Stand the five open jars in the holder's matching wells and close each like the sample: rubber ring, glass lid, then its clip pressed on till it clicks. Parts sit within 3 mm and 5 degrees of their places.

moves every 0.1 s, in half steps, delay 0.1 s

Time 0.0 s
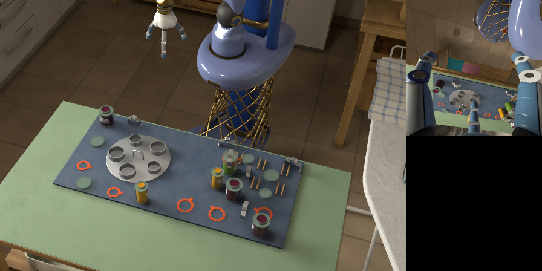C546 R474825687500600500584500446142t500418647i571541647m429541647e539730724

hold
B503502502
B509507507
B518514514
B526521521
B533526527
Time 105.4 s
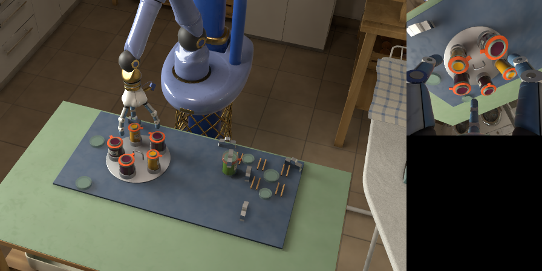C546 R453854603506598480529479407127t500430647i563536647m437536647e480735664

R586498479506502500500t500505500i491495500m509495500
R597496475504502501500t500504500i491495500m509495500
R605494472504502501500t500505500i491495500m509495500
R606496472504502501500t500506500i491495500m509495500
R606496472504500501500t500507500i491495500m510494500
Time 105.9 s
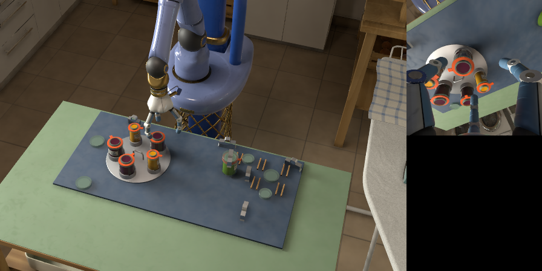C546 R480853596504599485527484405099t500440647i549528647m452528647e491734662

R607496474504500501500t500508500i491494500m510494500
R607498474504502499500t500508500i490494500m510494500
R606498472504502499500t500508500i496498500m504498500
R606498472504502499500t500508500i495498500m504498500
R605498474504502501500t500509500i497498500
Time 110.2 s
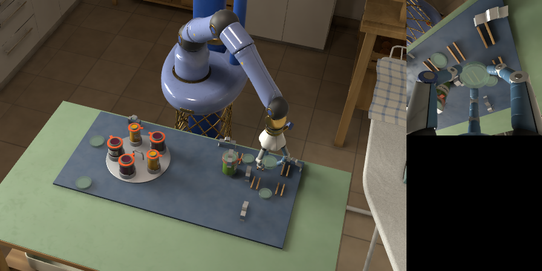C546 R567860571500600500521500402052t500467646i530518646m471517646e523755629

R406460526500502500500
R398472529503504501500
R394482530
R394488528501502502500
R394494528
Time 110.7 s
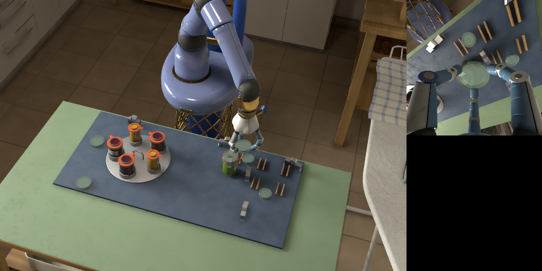C546 R544852578501600500519500402052t500467646i530518646m471517646e512744639

R394500530503502501500
R394502530
R394504530501502502500
R394504530501502502500
R395506528
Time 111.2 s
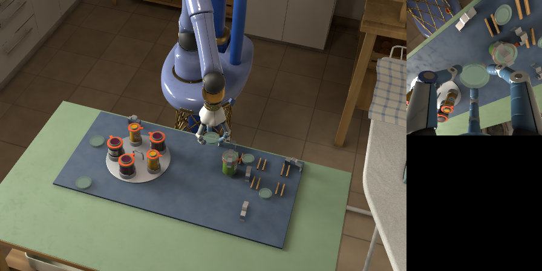C546 R513852588500600499518499402052t500467646i530518646m471517646e500737650

R395508528500504500500
R394510530
R394510530501502502500
R397512527501502502500
R409514525501502502500
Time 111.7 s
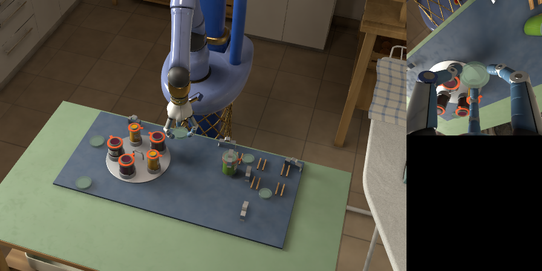C546 R485854596501600500516499401052t500467646i530518646m471517646e492736655

R423516523501502502500
R446518515501502502500
R467518509
R484510503501502502500
hold
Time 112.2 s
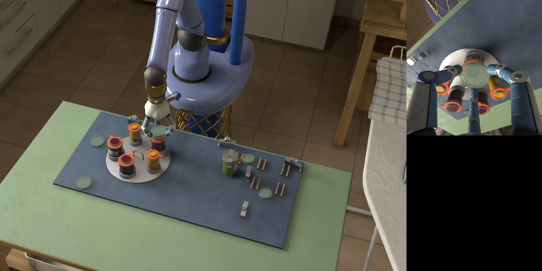C546 R470858600500600500514500401052t500467646i530518646m471517646e487737654

hold
hold
hold
R499506498
R499512498
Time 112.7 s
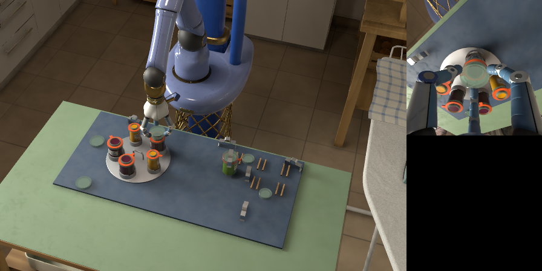C546 R469859600500600500514500401052t500467646i530518646m471517646e487737653

R499514498
R500512500
R500512500
R500510500
hold
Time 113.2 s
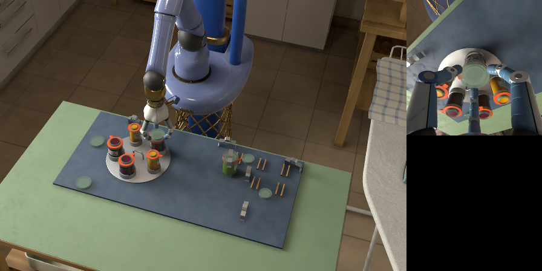C546 R469863600500600500514500401052t500467646i530518646m471517646e486739651

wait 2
R500500500t500505499i494495498m506496498
Rt500500501i499500500m501500500
Rt500499500i501500500m499500500
Rt500499499i501501500m498501500
Rt500498499i502501500m498501500
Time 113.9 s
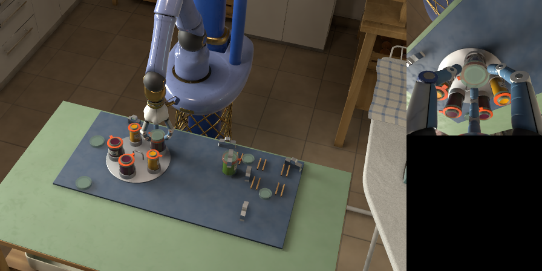C546 R469863600500600500514500401057t500464646i532519647m469518647e486739650

Rt500498500i502501500m498501500
Rt500495500i504502500m496502500
Ri502501500
hold
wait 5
R500484500t500495500i505503500m495503500
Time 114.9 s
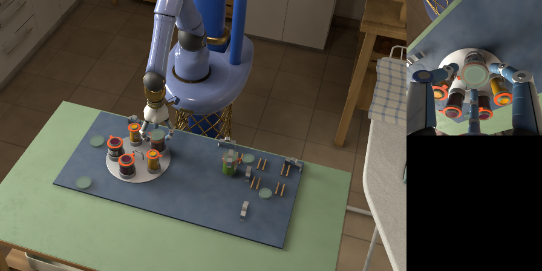C546 R469863600500600500514500401065t500459646i535520647m465520647e486739650

R506470500500498500500t500492500i508504500m493504500
R531464498500490500500i507504500
R559466495500484500500
R587474495500482500500m498501500
R603480494501482497500
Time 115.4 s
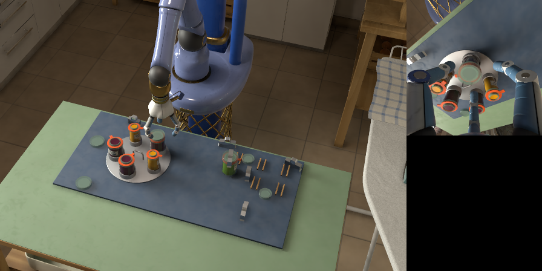C546 R478855599499600500521500402081t500451646i542524647m459524647e492735656

R607482493501484497500
R609484492500484500500
R611486493500484500500
R611488493501484497500
R609492492501486497500
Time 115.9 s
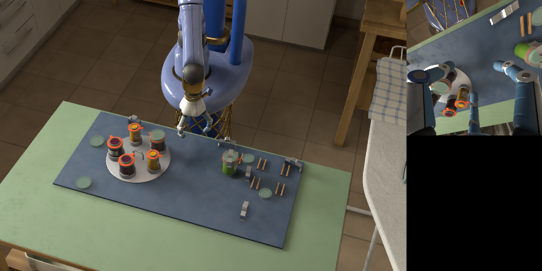C546 R504852597499600500535500406081t500451646i542524647m458524647e498735657

R609496492499486498500
R611500493499486498500
R609506494499484498500
R607520493499484498500
R601534493499484498500
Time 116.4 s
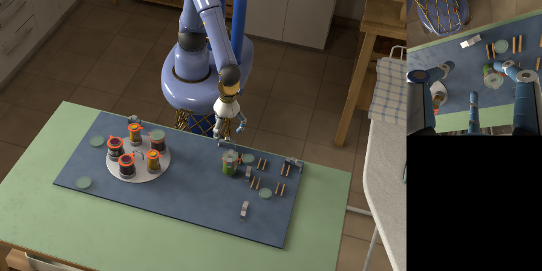C546 R534851595499600500547500412081t500451646i542524647m458524647e506737651

R589556494499484498500
R568576497499486498500
R543584497499490498500
R522578497499492498500
R508560499
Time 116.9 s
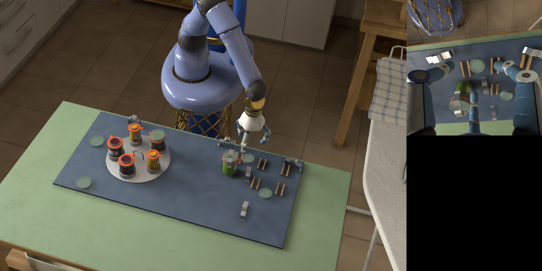C546 R555869593499600501559501419081t500451646i542524647m458524647e518749634

R500542500
R498522501
hold
hold
R500498500500498500500
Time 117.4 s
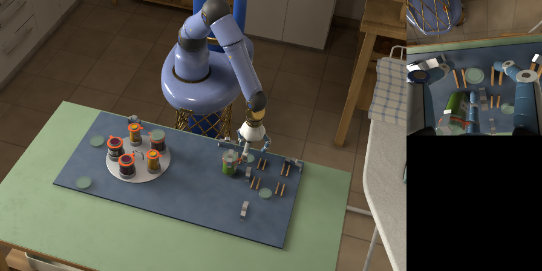C546 R556877593500600500560500420081t500451646i542524647m458524647e520752631

hold
hold
hold
R500512500
R500524500
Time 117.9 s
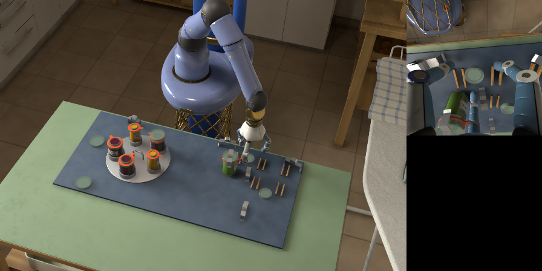C546 R556877593500600500561500420081t500451646i542524647m458524647e520753631

R500526500
R499520503
R501512504
R502506508
R506502513
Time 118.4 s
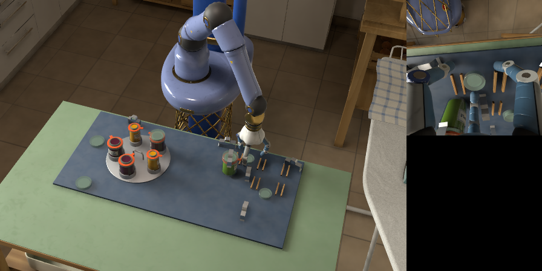C546 R556882594500600500561500420081t500451646i542524647m458524647e522755629

R507500517
R508500518
R506500517
R504500513
R503498510
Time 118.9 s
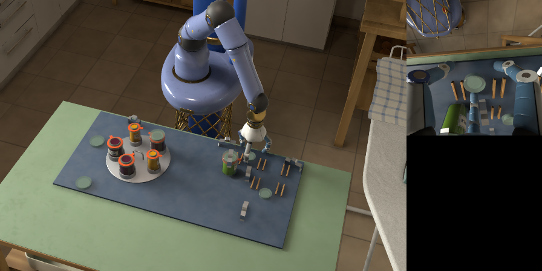C546 R558882598500600500561500420082t500451646i542524647m457524647e523754630

hold
hold
R500500500
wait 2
R499500496
R498500492t500503500i498499500m503499500
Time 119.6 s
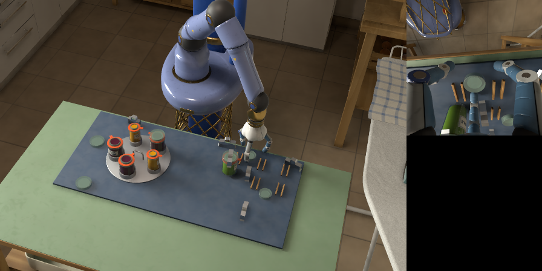C546 R558882598500600500561500420082t500451646i542524647m457524647e524754631

R497500490t500505500i496497500m504498500
R495500491t500505500m504498500
R495500491t500505500i496498500m504497500
R497500490t500505500i495498500m504497500
R497500490t500505500i495498500m504497500
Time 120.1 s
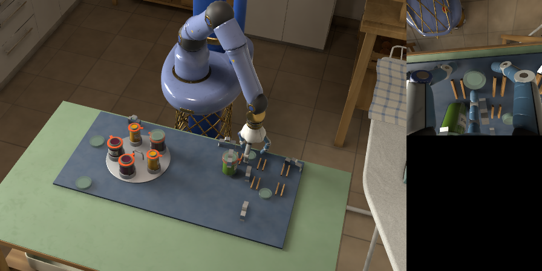C546 R557882596500600500561500420069t500458647i537522647m463521647e523754629

R498500492t500505500i496497500m504498500
R498500494t500505500i496497500m505498500
R498498494t500505500i496497500m505498500
Rt500505500i495498500m504498500
Rt500505500i495498500m504497500
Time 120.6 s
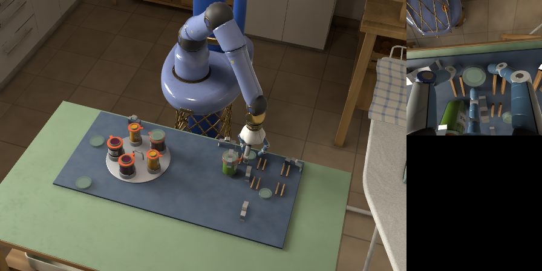C546 R557882594500600500561500420055t500466646i531518647m469518647e522755629

Rt500505500i495497500m504497500
Rt500505500i496497500m504497500
Rt500505500i495497500m505498500
Rt500505500i495497500m505498500
Rt500499500i499500500m502499500
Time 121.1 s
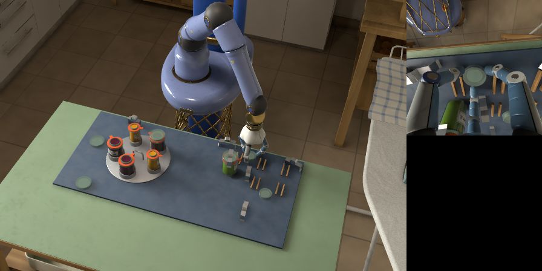C546 R557882594500600500561500420043t500472647i526515647m474515647e522755629

Rt500504499i495497498m505497498
Rt500508497i490494496m509494496
Rt500511496i486492494m513493495
R500498500m512493495
R500486500
R498468501500502500500i488493495
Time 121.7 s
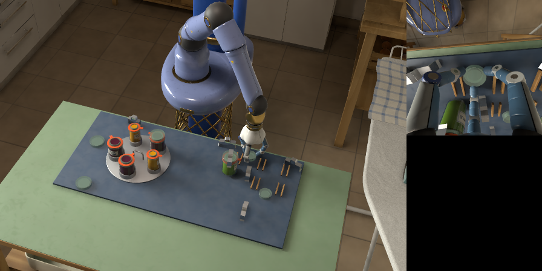C546 R557882594500600500561500420040t500473646i525514646m475514646e522755629

R496446501500506500500
R491428499500508500500
R475416493500514500500
R455414490500520500500
R434426486500524500500
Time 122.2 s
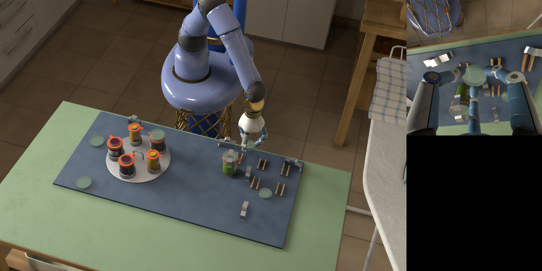C546 R551862593500600500552499414040t500473646i525514646m475514646e514744640

R419442482501526502500
R407460480503528501500
R401472480502528499500
R398480478500526500500
R396486479501524502500
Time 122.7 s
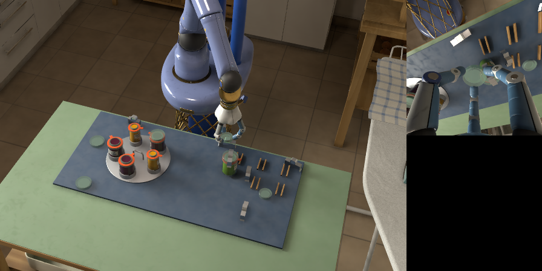C546 R527852588501600500529499404040t500473646i525514646m475514646e504738648

R398490478501524502500
R398494478501524502500
R396496479501524502500
R396498479500524500500
R396500477500526500500
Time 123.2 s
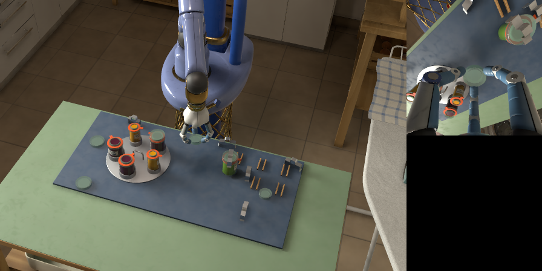C546 R499850583501600500507500400040t500473646i525514646m475514646e496739648

R396502479499526503500
R398506478499528503500
R401510480501530502500
R414516482500528500500
R432518486498526501500
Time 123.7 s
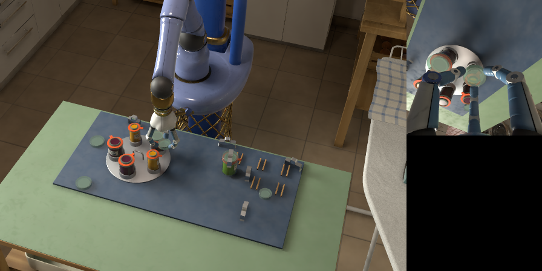C546 R475852578501600501484501401040t500473646i525514646m475514646e489742643

R460518492499520503500
R482518495501514502500
R493512498
R498504501498502501500
hold
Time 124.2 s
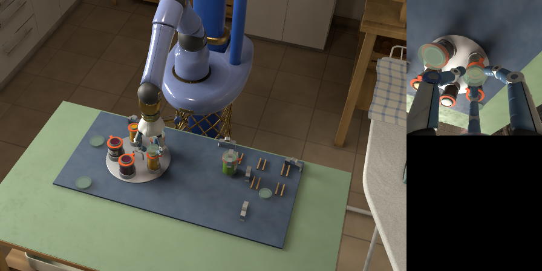C546 R467856577500600500470500404040t500473646i525514646m475514646e486745639

hold
hold
R501506496
R500512494
R499516496i489492495
R500514500
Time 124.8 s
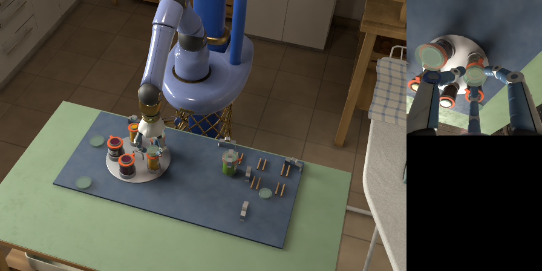C546 R467858576500600500470500404040t500473646i525514646m475514646e485746638

R500512500
R500510500
hold
hold
hold
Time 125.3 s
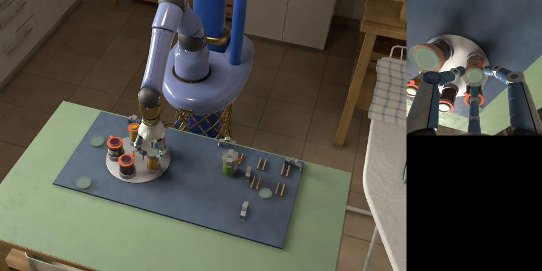C546 R467861576500600500470500404040t500473646i525514646m475514646e485747637

hold
Rt500505498i494496498m506496498
Rt500501500i499500500m501500500
Rt500499500i501500500m499501500
Rt500498500i501501500m499501500
Rt500498500i502501500m498501500
Rt500497500i502501500m498501500
Rt500495500i504502500m496502500
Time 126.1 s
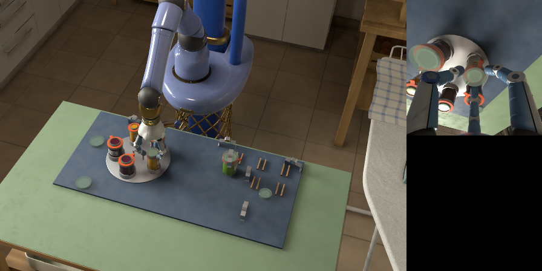C546 R467860576500600500470500404046t500470647i527515647m473516647e485747637

R500500500i503502500m498501500
Rm498501500
hold
hold
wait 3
R500484500
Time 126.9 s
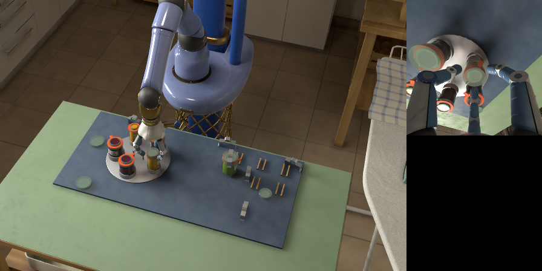C546 R467861576500600500470500404054t500465647i531517647m470517647e485747637

R504468499
R527462493500502500500
R555464487502504499500
R582476480502506499500
R598488477500506500500
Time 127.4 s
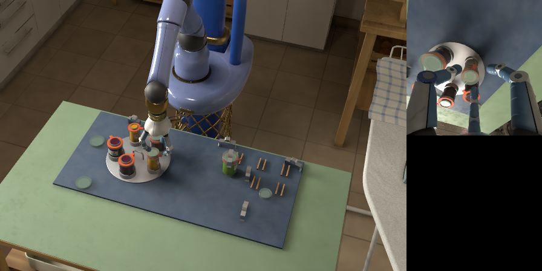C546 R477852573500600500468500405054t500465647i531517647m470517647e490744639

R607496474500504500500
R607502474500504500500
R607506474500504500500
R605506474499504498500
R605508474499504498500
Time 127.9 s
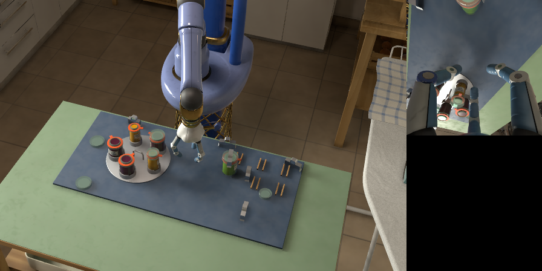C546 R506853566500600500464500407054t500465647i531517647m470517647e501747634

R605510474499504498500
R607512474500504500500
R605512472500504500500
R605514474497504499500
R603518475497504499500
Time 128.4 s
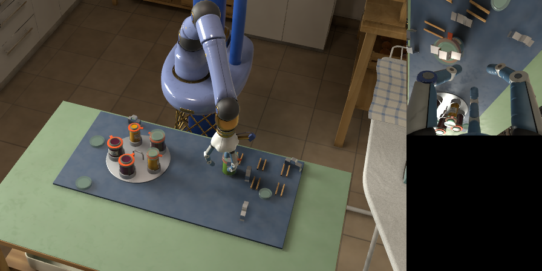C546 R534856558500600501460500408054t500465647i531517647m470517647e514755626

R603522475499504498500
R603528473499504498500
R599536476497504499500
R592544479497504499500
R570556482499504498500
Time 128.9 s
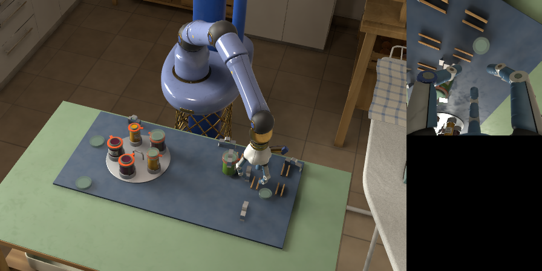C546 R558863552500600500457500410054t500465647i531517647m470517647e526766620

R546562487499504498500
R525554492497504499500
R510538497
R500520500
R498506501
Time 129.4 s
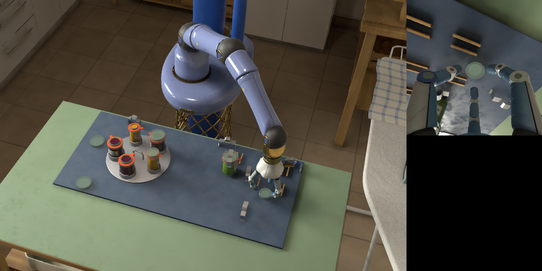C546 R568877549500600500454500411054t500465647i531517647m470517647e534780615

R498500501
hold
hold
R499512498
R497524497t500503500i497499500m503499500
R497528497t500505500i495498500m504497500
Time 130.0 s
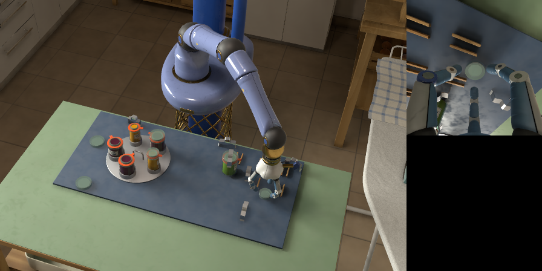C546 R567878549500600500454500411054t500465647i531517647m470517647e534781614

R497522499t500505500m504497500
R500512500t500505500i495497500m504497500
R500506500t500501500i495497500m505498500
Ri500499500m505498500
Rt500503499i497498499m502499499
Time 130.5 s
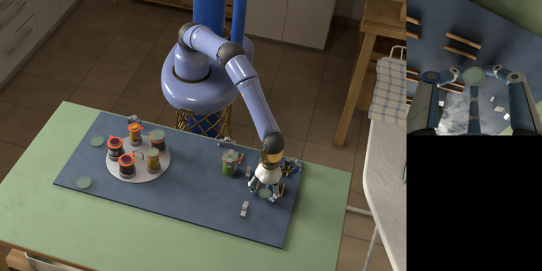C546 R567882548500600500454500411043t500470647i526515647m475514647e534783613

Rt500507498i492495497m506496497
Rt500511497i487493495m510494496
Rt500511496i486492494m512493495
hold
R500492500i487492495
R500476500
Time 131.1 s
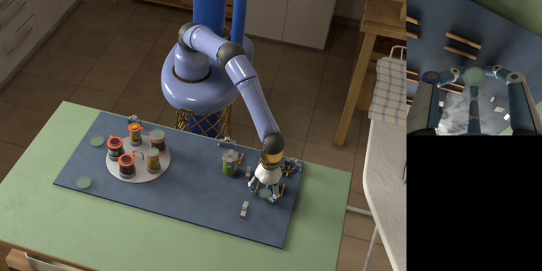C546 R567882548500600500454500411040t500472646i525515646m476513646e534783614

R496456501t500510497
R491434505
R478420511
R458414520500502500500
R438422529
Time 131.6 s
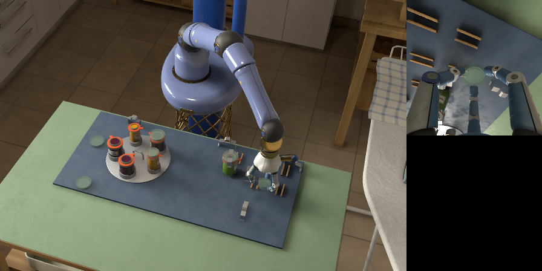C546 R562865551501600499454499411040t500472646i525515646m476513646e530770619

R424436537503502501500
R413454543503502501500
R408466547
R404476548503502501500
R402482549i488491495m512494495
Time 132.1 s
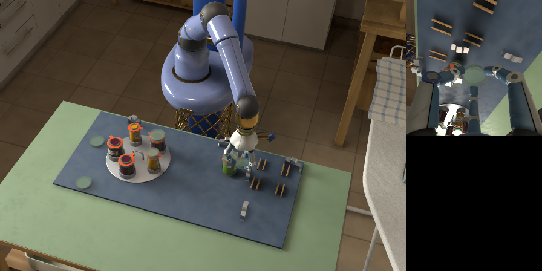C546 R542854561501600499453499412040t500472646i525515646m476513646e519754628

R402486547503502501500
R402490549
R402494549501502502500
R402496547
R402498547
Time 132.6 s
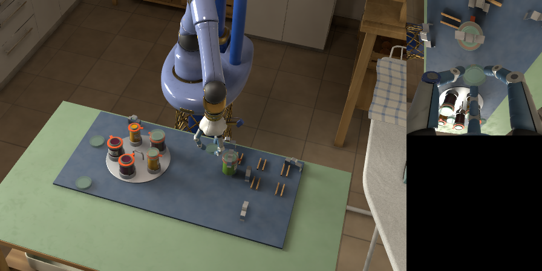C546 R514851576500600499451499413040t500472646i525514646m476513646e505741642

R402498549503502501500
R402500549
R402500549502502499500
R402502547500502500500
R402502547501502502500
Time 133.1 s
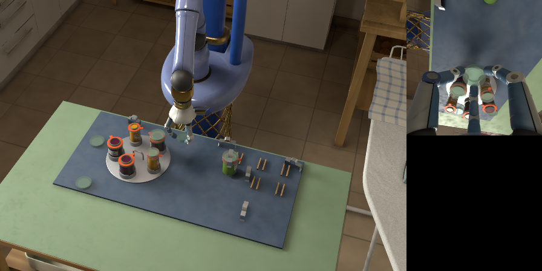C546 R488851589501600499450500413040t500472646i525514646m476513646e497737652

R402504549
R402504549501502502500
R404506548
R402508547503504501500
R409510542
